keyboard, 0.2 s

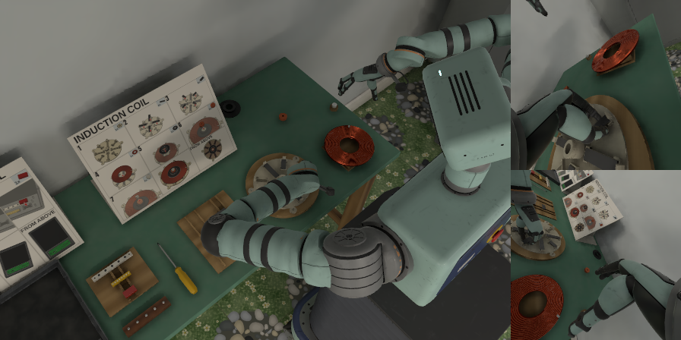R 297 995 887, 0 100 0, -96 0 26, 81, tips 13 -10 103, 20 89 104, 5 90 105. L 146 1171 699, 0 100 0, -11 0 -99, 4, tips 12 -28 104, 13 -52 105, 6 -36 58. Base. Camera 1960, 0 84 53, 100 0 0

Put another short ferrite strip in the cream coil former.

L> x4 index 0 -1 0
